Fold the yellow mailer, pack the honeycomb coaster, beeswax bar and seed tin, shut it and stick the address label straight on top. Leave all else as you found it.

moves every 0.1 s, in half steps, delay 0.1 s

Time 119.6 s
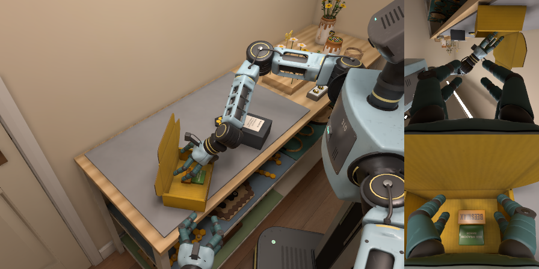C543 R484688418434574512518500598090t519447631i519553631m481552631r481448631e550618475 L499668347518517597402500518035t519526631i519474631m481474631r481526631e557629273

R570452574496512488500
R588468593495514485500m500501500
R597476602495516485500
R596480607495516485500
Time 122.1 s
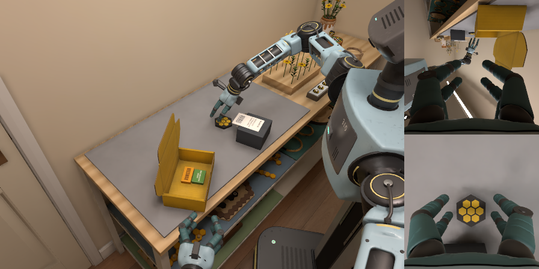C543 R520694495468593518550500587075t519454632i519545633m481545632r481456632e604618516 L499668348518517597402500518035t519526631i519474631m481474631r481526631e557629273

R503544499
R503526499
Ri500505499
Rr500498499
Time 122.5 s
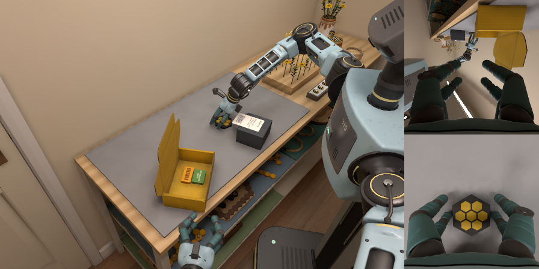C543 R520702495468593518550500587082t519451631i519548632m481548632r481451632e600619515 L499668348518517597402500518035t519526631i519474631m481474631r481526631e557629273

Rt500505500i500496499m500497499r500504499
Ri500491500
Rt500505500i500496500m500496500r500505500
Rt500505500i500495500m500494500r500506500
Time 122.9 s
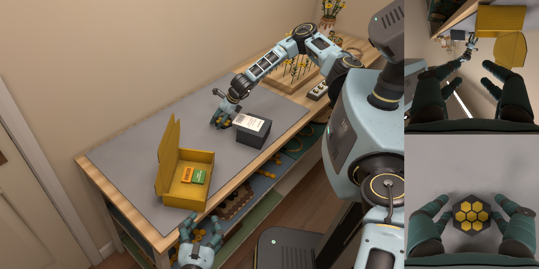C543 R520703495468593518550500587077t519454631i519546631m481548631r481451631e600619515 L499668348518517597402500518035t519526631i519474631m481474631r481526631e557629273

R503502499r500506501
Rt500501500i500500499m500498501r500502501
Rt500506500i500491500m500488501r500511501
Rt500513499i500481498m500478499r500522499
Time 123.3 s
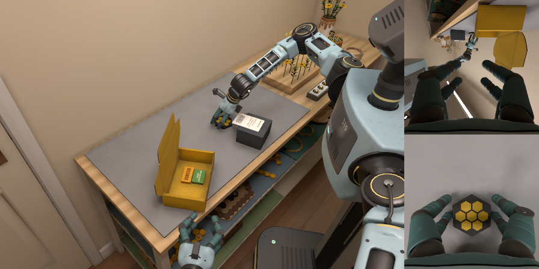C543 R520703495468593518550500587068t519458631i519543631m481547631r481454631e600619515 L499668348518517597402500518035t519526631i519474631m481474631r481526631e557629273

Rt500518497i500474496m500470496r500529496
Rt500495500i500506500m500497500r500502500
Rr500502500
Rm500497500
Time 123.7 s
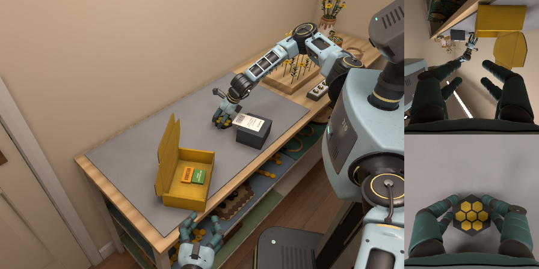C543 R520702495468593518550500587047t519466630i519529630m481543631r481456631e600619515 L499668348518517597402500518035t519526631i519474631m481474631r481526631e557629273

Rr500504500
Rm500496500
Rr500505500
Rm500495500
Rr500506500
Rm500494501
Rr500507500
Rm500493501
Rr500508500
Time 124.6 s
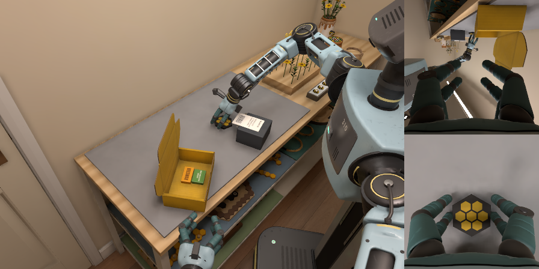C543 R520702495468593518550500587066t519459631i519541631m481543631r481456631e600619515 L499668347518517597402500518035t519526631i519474631m481474631r481526631e557629273

hold
R502498501m500492500r500509500
R501478498499498502500
R497456486499494502500m500491500r500510500
R483444452500482500500
R470444415502470501500r500511500
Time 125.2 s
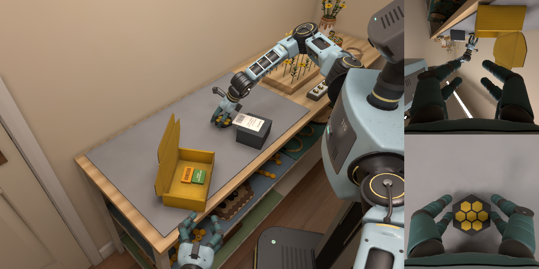C543 R520699494467593518549500587066t519459631i519541631m481543631r481456631e601619516 L499668348518517597402500518035t519526631i519474631m481474631r481526631e557629273

R459450388500462500500m500490500
R455452380500458500500r500511500e423474476
R454454377500456500500m500489500r500512500
R455454375499454502500
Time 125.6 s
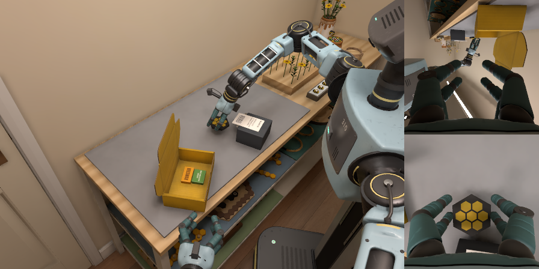C543 R513690477465593511530500595066t519459631i519541631m481543631r481457631e592616513 L499668348518517597402500518035t519526631i519474631m481474631r481526631e557629273

R455454375499456502500r500512499
R455454375497456501500m500488499
R452456376498456499500m500487499r500513499
R453462374498456499500e420478439
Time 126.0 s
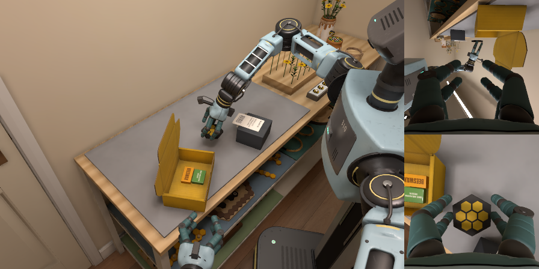C543 R504682455463593501503500600066t519459631i519541631m481544631r481457631e577611506 L499668348518517597402500518035t519526631i519474631m481474631r481526631e557629273

R453478374499460502500e418488428
R455496375499466502500m500486499e423496424
R455516375499470502500r500514499e423514415
R457526384499474502500m500485499e432520413
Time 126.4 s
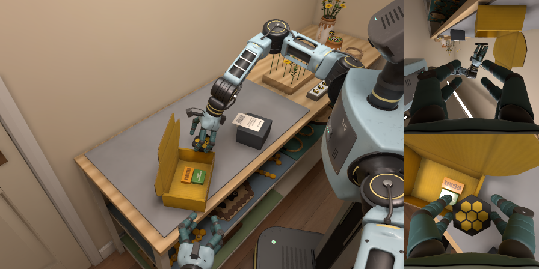C543 R495678432464593492478500598066t519459631i519541631m481543631r481457631e563608494 L499668347518517597402500518035t519526631i519474631m481474631r481526631e557629273

R471522418
R487512461498492503500r500515499
R498504492m500484499
hold
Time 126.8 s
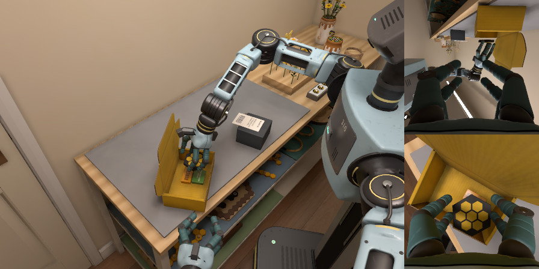C543 R489682416465593488467500594066t519459631i519541631m481543631r481457631e554611482 L499668347518517597402500518035t519526631i519474631m481474631r481526631e557629273

Rr500516499
Rm500483499
hold
Rm500482499
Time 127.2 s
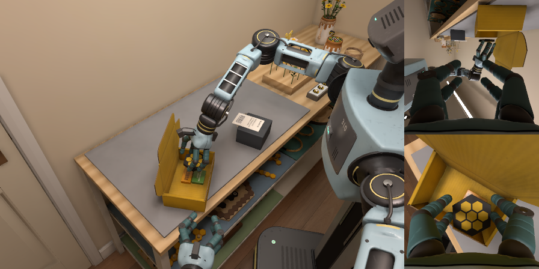C543 R489682416465593487466500594066t519459631i519541631m481543631r481457631e554611482 L499668347518517597402500518035t519526631i519474631m481474631r481526631e557629273

Rr500517499
hold
R502520501m500482499
R502546501m500481499r500518499
R502566501
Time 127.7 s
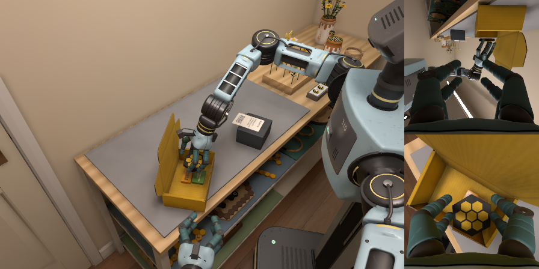C543 R489684416464593487466500594066t519459631i519541631m481543631r481457631e554612482 L499668347518517597402500518035t519526631i519474631m481474631r481526631e557629273

R503568502
R503558502m500480498r500519499
R503546502t500496500i500504500m500484499r500515500
R503530499500500500500t500486500i500514500m500496502r500504502
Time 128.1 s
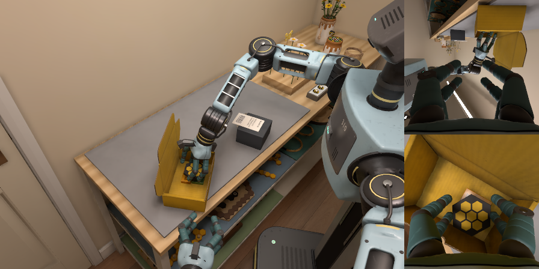C543 R489695416465593487466500594067t519459631i519541631m481543631r481457631e552617481 L499668347518517597402500518035t519526631i519474631m481474631r481526631e557629273

Rm500498502r500501502
Ri500510500m500501502r500500502
Rm500502501r500498501
Rm500504501r500496501
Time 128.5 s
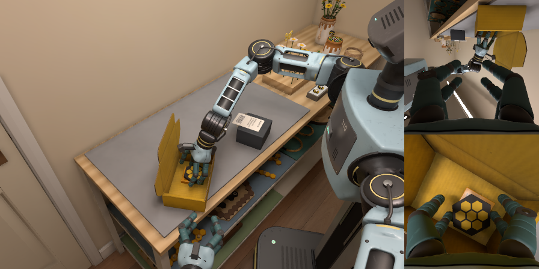C543 R489698416465593487466500594093t519445631i519555631m481545633r481455633e552619480 L499668347518517597402500518035t519526631i519474631m481474631r481526631e557629273

Rm500506500r500494500
Rm500508498r500492498
Rm500507498r500493498
Rm500505498r500495498
Rm500503499
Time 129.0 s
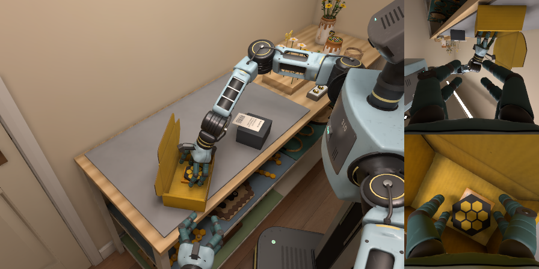C543 R489698416465593487466500594094t519445631i519555631m481552632r481447632e552619480 L499668347518517597402500518035t519526631i519474631m481474631r481526631e557629273

hold
R503496502 Lt500496500i500503500m500504500r500497500
R503468502 L490496508t500495500i500504500m500505500r500495500
R502434504t500504500i500497500m500497500r500503500 L474494515i500504500
R513416517496506495500t500512500i500488500m500488500r500512500 L462492519t500495499i500507499m500508498r500493499
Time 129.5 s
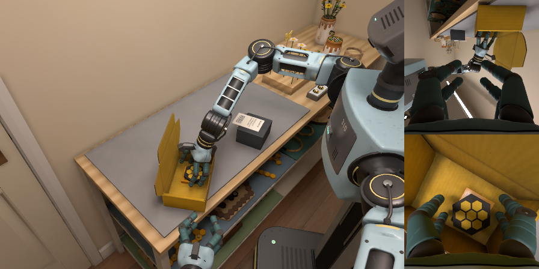C543 R489697416465593487466500594094t519445631i519555631m481555631r481445631e552619480 L499668348518517597402500518030t519523631i519476631m481476631r481524631e557629273

R527418536490512489500t500512500 L459490521t500499500i500502500m500501500r500499500
R545436563481520477500t500512500i500489500m500489500r500512500e545472563 L457490523t500501500
R557456587474528470500t500512500i500489500m500489500r500511500 L457490523
R552468594469532462500t500512500i500488500m500489500r500512500 L457490523498500499500
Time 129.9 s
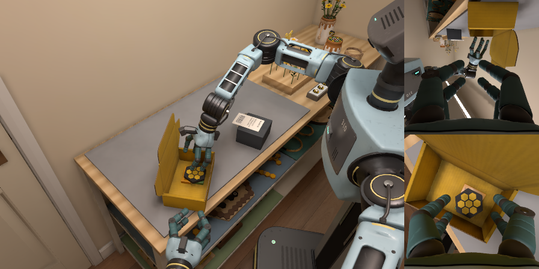C543 R493683421469594485473507596071t519458631i519544631m481544631r481456631e557612487 L491667351518517597402500519024t519520631i519480631m481480631r481520631e551631277

R537474589466536460500t500512500i500488500m500488500r500512500 L456490522
R520476578465538457500t500512500i500488500m500488500r500512500 L456490522
R508476571464538456500t500507500i500488500m500488500r500512500 L457492520
R504474566465538457500t500505500i500495500m500494500r500505500 L457492520500498500500
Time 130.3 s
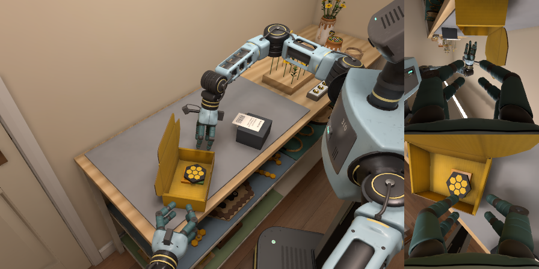C543 R500678436486595471498529596042t519473631i519531631m481531631r481469631e567613499 L483665355519517597402501519025t519521631i519480631m481479631r481521631e544632284

R502474565465538457500t500504500i500494500m500494500r500506500 L457492520
R500476564465538457500t500505499i500493498m500493498r500507498 L459490521
R496478559464538459500t500502500i500497500m500497500r500503500 L459490521
R493480552466536460500i500498500r500501500 L457490520
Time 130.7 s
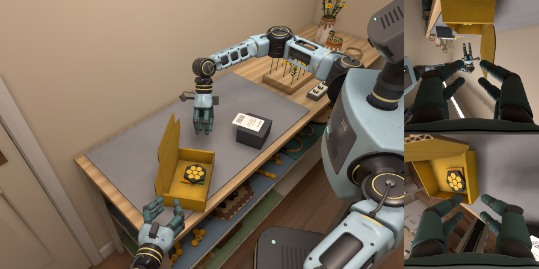C543 R501673447501588452529546584027t519479631i519523631m481522631r481478631e571617502 L475664358519517597402501519025t519521631i519480631m481479631r481521631e538633291

R490480546466536460500 L457492520
R487482536466536460500 L460492522498498499500
R484484530467538458500 L465494526
R481486523467538458500 L477496530
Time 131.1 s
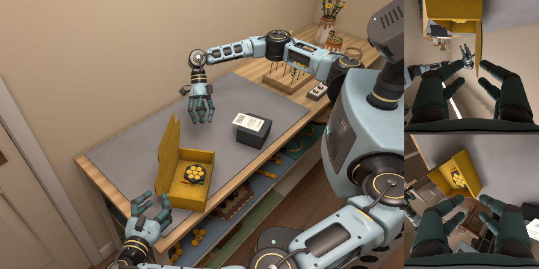C543 R499669456509574433559551563025t519479631i519521631m481522631r481479631e570620502 L467663362518517597402501518025t519521631i519480631m481479631r481521631e531634302

R476486516466538460500 L488498535500498500500
R473488509466538460500 L498502541
R468490502466538460500 L506504544500500500500
R466492493466538460500 L509504534
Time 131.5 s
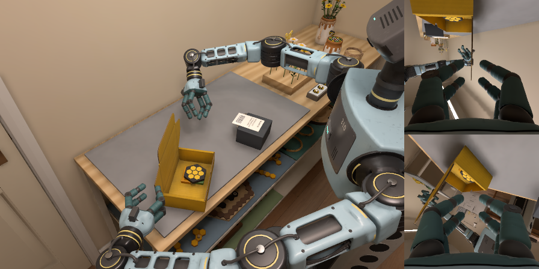C543 R494667459507555417583543536025t519479631i519521631m481522631r481479631e566625498 L463662368518518597402502518025t519521631i519480631m481479631r481521631e528634310

R462492488466538460500
R462492486466538460500 L506500506
R462492486466538460500
R462494486466538460500
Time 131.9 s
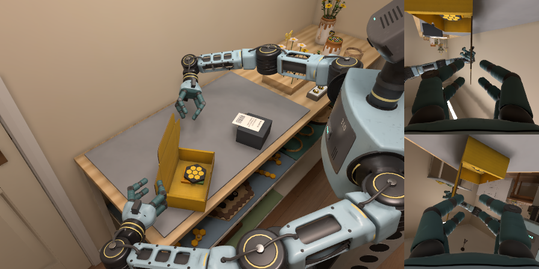C543 R487665457498536407597524508025t519479631i519521631m481522631r481479631e562630493 L464663372518518597402502518025t519521631i519480631m481479631r481521631e528635310

R464492487466538460500
R473494490476528471500
R490496494486514484500
R499498497
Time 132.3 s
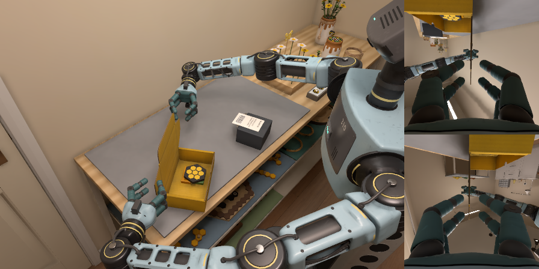C543 R480664455484519403599500484025t519479631i519521631m481522631r481479631e561634491 L464663372518518597402502518025t519521631i519480631m481479631r481521631e528635310

hold
hold
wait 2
R504496498 L506498499
R508496495 L508498498
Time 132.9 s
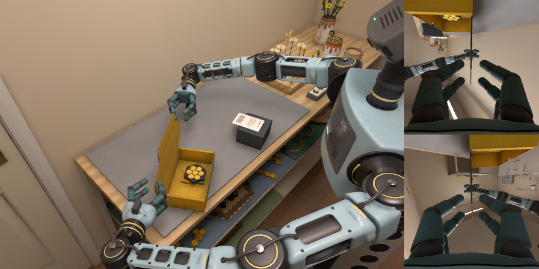C543 R479664455483517403598498482025t519479631i519521631m481522631r481479631e561635490 L464663372518518597402502518025t519521631i519480631m481479631r481521631e528635310

hold
hold
hold
hold
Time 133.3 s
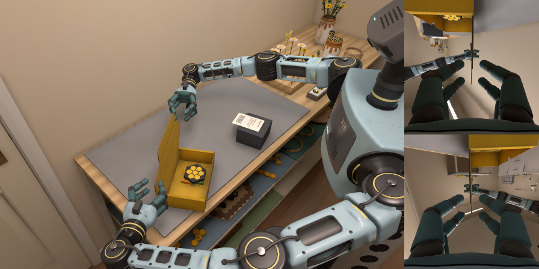C543 R480663454483517403598498482025t519479631i519521631m481522631r481479631e562635491 L464663372518518597402502518025t519521631i519480631m481479631r481521631e528635309

R501498487 L508498514
R501498472t500505500i500495500m500494500r500505500 L511498528t500495500i500504500m500506500r500495500
R501498465501502503500e500494504 L515498537502502501500
R501498465t500505500i500495500m500494500r500505500 L515498537t500495500i500504500
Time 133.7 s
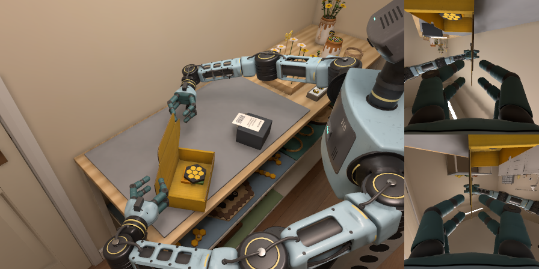C543 R479663452483517403598498482021t519482631i519519631m481519631r481481631e562635492 L465663375518518597402502518022t519519631i519481631m481481631r481519631e529635308

R503498476t500505500i500495500m500494500r500505500 L512498526t500495500i500504500m500506500r500495500
R503498488t500505500i500495500m500494500r500505500 Lt500495500i500504500m500506500r500495500
Rt500505500i500495500m500494500r500505500 L505498503t500495500i500504500m500506500
Rt500505500i500495500m500494500r500505500 Lt500495500i500504500m500506499r500495500
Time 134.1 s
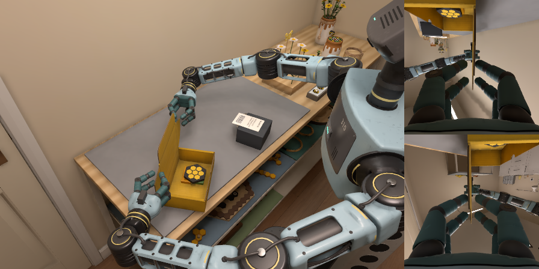C543 R479663448482517403598499481009t519488631i519513631m481512631r481486631e563634493 L466663379519517597402501519011t519513631i519486631m481488631r481513631e529635309

Rt500505500i500495500m500494500r500505500 Lt500495500i500504500m500506500r500495500
R506498499500502500500t500506500i500495500m500494500r500505500 L506498499499496502500t500495500i500504500m500505500r500495500
R511498497500518500500t500503500i500495500r500505500 L511498497499480502500t500495500i500504500r500495500e520492444
R518498494500534500500t500502499i500498499m500498499r500501499 L520498498500464500500t500501500i500504500r500495500
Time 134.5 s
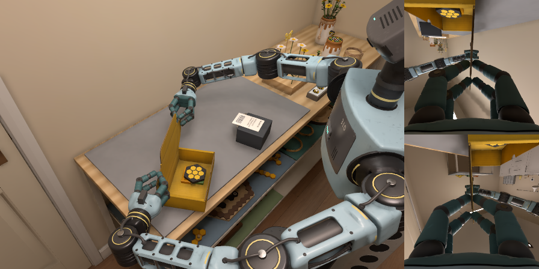C543 R479663448480517403598499480000t519493632i519509632m481506632r481491631e563634493 L466663380517518597401501517001t519507631i519490631m481494631r481508631e529635308

R527498491500548500500t500513493i500480489m500481489r500518490 L529498499500452500500t500495497i500508497m500509496r500492496
R529496487500552500500t500524484i500465475m500466474r500533476 L533496499500448500500t500482490i500525486m500527483r500475484
R528496485500554500500t500530477i500458463m500459462r500541464 L531498503500448500500t500472481i500536472m500539467r500463469
R527498484500552500500t500529478r500540465 L530498505500448500500t500470479i500539467m500541462r500460464
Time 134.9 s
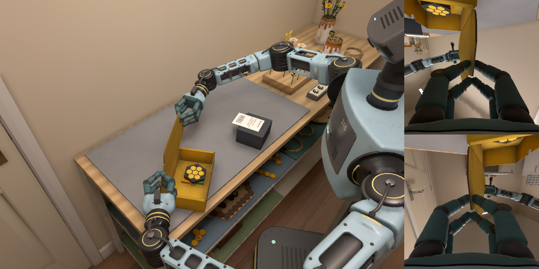C543 R482663447454518413588499453000t519494630i519507631m481503630r481494630e578633506 L469663379489518598401501489000t519506630i519493630m481495631r481506630e538634290

R524498480500552500500t500529479m500461463 L530498512500448500500
R523498474500552500500t500529480i500460466 L533498516500446500500
R522498469500552500500 L531498522500448500500
R520500463500552500500 L531500526500448500500
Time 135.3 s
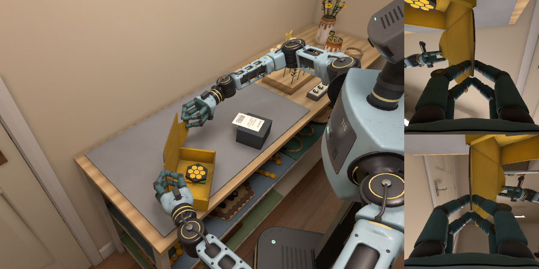C543 R485663444429518432569499427000t519494630i519506630m481503630r481494630e591633512 L474663380458518589410500457000t519506630i519494629m481496631r481505630e549633280

R515500460500552500500 L528500531500448500500
R510500457500552500500i500459464 L524500536500448500500
R504498455499552502500t499527482i500458462 L520498540502448501500
R500496455497550501500t499520488i500465474m500468475r500532477 L515498544502450501500t500478486i500531478m500533474r500468476
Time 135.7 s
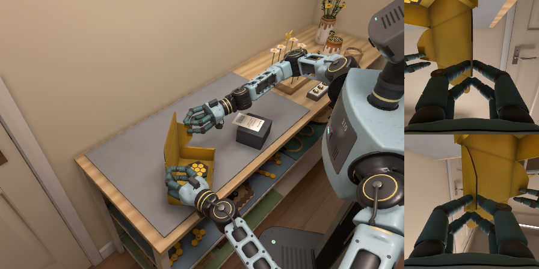C543 R487663439411519459542500409000t519496629i519508631m481503630r481494630e596642510 L477663385432519571428500431000t519505630i519493630m481496631r481505630e553640279

R499496464497534501500t500507496i500486493m500488493r500512494 L509496534503466499500t500492497i500512494m500513494r500488494
R498498477497512501500t500499500i500501500m500501500r500499500 L506498520503488499500t500502501i500500499m500499500r500501500
R501498494499486502500t500497500i500503500m500503500r500497500 L502498504502512501500t500505501i500499498m500497500r500503500
R505498510499468502500t500496500i500505499m500504500r500495500 L500500488502530501500t499506500i500498498m500495499r500504499
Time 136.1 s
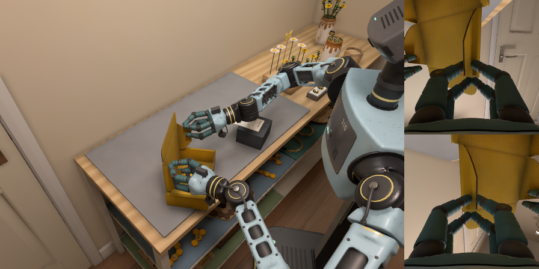C543 R487663434405519476524500403000t519493629i519510632m481505631r481492630e591652504 L479663389420519557442500419001t519507630i519490631m481494631r481507631e550649286

R510502530499456502500t499482501i500516498m500518500r500484500 L497504470502542501500t499518500i500484499m500483499r500516500
R515508544497452501500t499479501 L498508454503550499500t499520500i500483500m500483500r500516500
R514514553497448501500t499480501i500511500m500514500 L494512445503552499500t500519500i500489501r500513501
R508516559498446499500t500493500i500504500m500507500r500494500 L488514440502554501500t500505501
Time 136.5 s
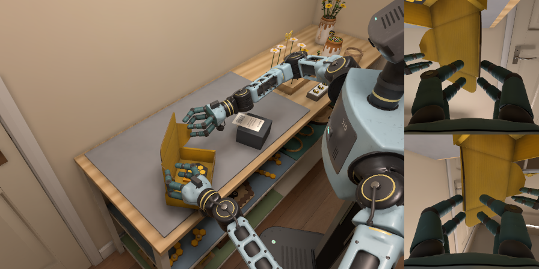C543 R489664439414518452548499412033t518474630i519523631m481520631r481479631e596644509 L479664384437519576423501436032t518526630i519477630m481480631r481521631e553643280

R498516560499446502500t500502500 L475516445502554501500t500498501m500497500
R487516558500448500500t500505500 L467516451500554500500t500495500
R478518550500448500500 L463518461500552500500t500497500
R472520541501446498500 L461518471498554499500t500498500
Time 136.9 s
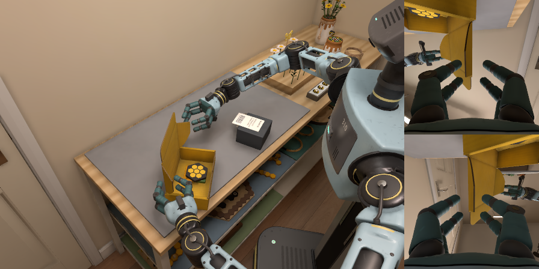C543 R488667449434517427574499432036t518473630i519525631m481524631r481475631e595635512 L474667375465518592407501464035t518526631i519475631m481475631r481524631e552636278

R464522532500446500500 L457520483500554500500
R457522523500446500500 L449522494500552500500
R453522504500450500500 L453524515500548500500
R459520479500456500500 L469522535500544500500
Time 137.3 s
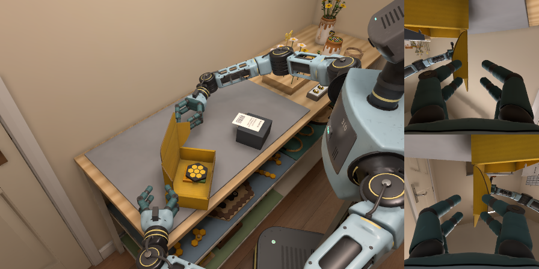C543 R482671454461517409592499460035t518474630i519525631m481525631r481475631e579637505 L466671373496517598400501496033t518525631i519475631m481475631r481524631e540639291

R485514453500466500500 L504512550500536500500
R513504437501476503500i500499500m500499500 L536504553500526504500t500499500i500501500m500501500r500498500
R529500431504486512500t500503500i500494499m500493499r500506499 L551498555502514513500r500500499
R530498429506494525500t500509498i500486496m500486496r500514497 L553496552504506524500i500500501r500499500
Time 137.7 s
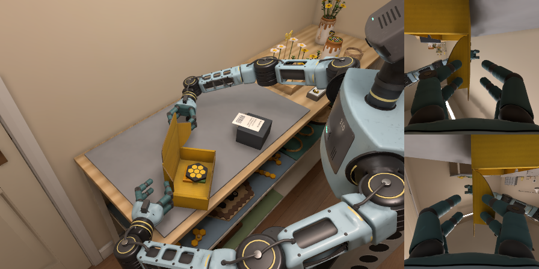C543 R479674446480517403598500480034t518474630i519525631m481524631r481475631e563640490 L467674381517517597402500517032t518524631i519476631m481476631r481524631e530641311

R528504440508498536500t500517495i500474490m500475490r500526491 L547500534506500536500t500496499i500506499m500506499r500493498
R528508451508500545500t500519493i500473488m500474488r500527488 L541504514508498545500t500491497i500514496m500513496r500485496
R528510463509500550500t500513496i500481492m500483493r500518492 L539506498509500550500t500487496i500520493m500519494r500480493
R526512469509500553500t500490505i500514507m500513506r500490505 L538508493511500551500t500502501i500497501m500496501r500505501e528510459
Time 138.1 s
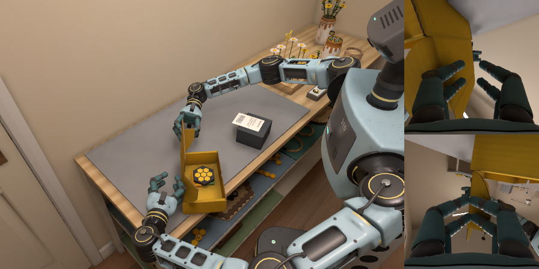C543 R484675436478517404596523482000t518491626i519502623m481504625r481494626e568641495 L475674386514517597404477518018t518518629i519484629m481484629r481515629e534642303

R523512474509500553500t500492505m500515506r500488505 L536512492511500551500i500490503m500489503
R519514477509500550500i500512506m500511505r500491504 L535516493511500551500m500486504r500513504
R515512479508500545500t500502500i500498501m500499501r500502500 L531516496509500546500m500492502
R513512482508500540500t500510496i500485494m500486494r500515494 L526514495508500540500m500498501
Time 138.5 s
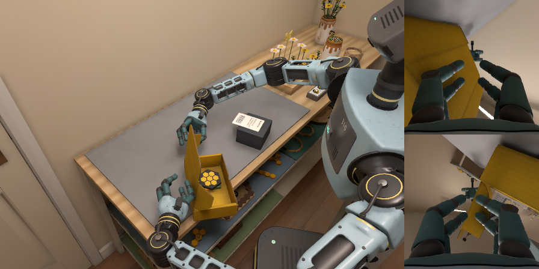C543 R487677431473515405584552484016t518483631i519515630m481514630r481484630e574645498 L481676385509515598416447515026t518522631i519479631m481478631r481521630e539644295

R511510486507500535500t500519491i500472485m500472485r500529485 L521514497507500535500
R510508487505500529500t500526484i500464472m500464473r500537473 L519508493505500529500t500507500i500493500m500494500r500507500
R507504493503500518500t500520488i500472478m500470477r500531477 L519488474503500518500t500509500i500491500m500490500r500509500
Rt500514493i500480487m500478485r500523485 L518466452496498507500m500489499
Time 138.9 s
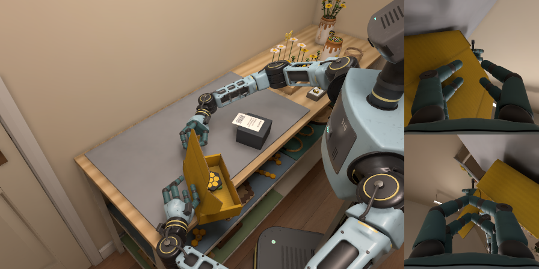C543 R489679429470513405571569487000t518492627i519502625m481504626r481495627e576648498 L484678384506513599429431513034t518526631i519475631m481475631r481525631e543647292

Rt500495504i500508506m500507505r500494504 L510448457482492498500m500494500
Rt500494504 L500440474466486493500m500499500
Rt500496503r500489503 L490436496457480490500
Rt500500501i500501502m500501502r500492502 L485436509450476490500m500502500
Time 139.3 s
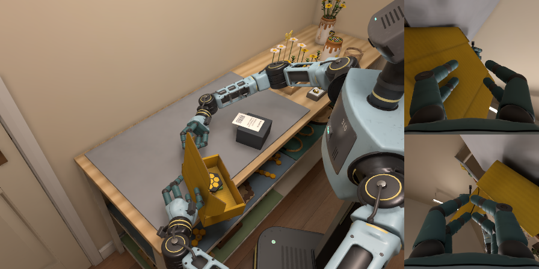C543 R489679428470512405570571487003t518488630i519507630m481509630r481491630e577648498 L485670378500526597428433518045t518531631i519469631m481467631r481531631e547640284

Rt500502501i500498501m500498501r500495501 L482436517448474489500
Rt500503500i500497500m500497500r500498500 L482436522445474490500
Rt500504500m500496500 L486442534446474488500
Rt500505500i500498500r500499500 L493448550444472488500e447414554
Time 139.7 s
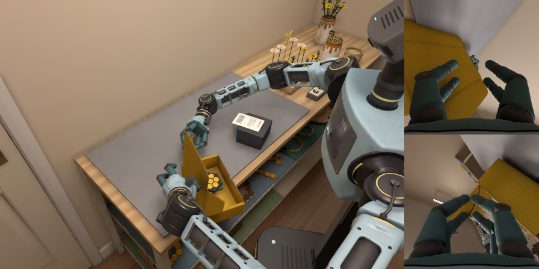C543 R489679428470512405570571487000t518490631i519506631m481508631r481484631e576648498 L482660381490555583420446526046t518531631i519469631m481469631r481531631e544626282

Rt500505500r500499500 L501458571444472488500e440408578
Rt500505497i500491496m500491496r500509497e496496500 L508464590445472490500e433408607
Rt500517489i500472482m500474483r500528486 L514470606444472491500
Rt500513493i500478488m500480489r500521491 L518474615444472491500
